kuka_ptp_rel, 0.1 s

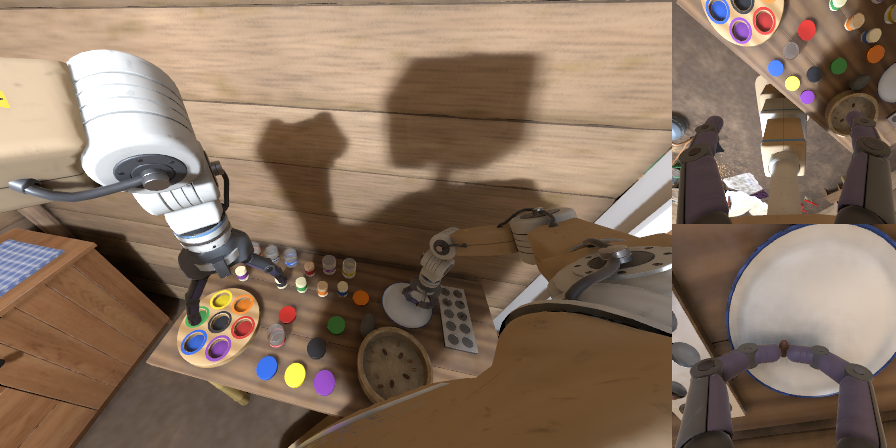R joints 38 61 -81 74 -46 -12 65, 270 -497 11, 0 -1 -100, 86 51 0, 5, tips 0 -11 129, 0 10 130. L joints 120 -14 -104 78 -75 32 -87, 347 -16 390, 0 0 -100, 0 -100 0, 126, tips 0 75 146, 0 -74 147. Torso joints 669. Base. Head -32 42. Camera 86 -48 745, 63 -39 -67, -53 -85 0

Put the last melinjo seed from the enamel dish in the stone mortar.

R: PTP_REL {A1 0.49, A2 1.05, A3 0.44, A4 1.86, A5 -1.12, A6 -0.43, A7 0.78}
R: GRIP(0.0)
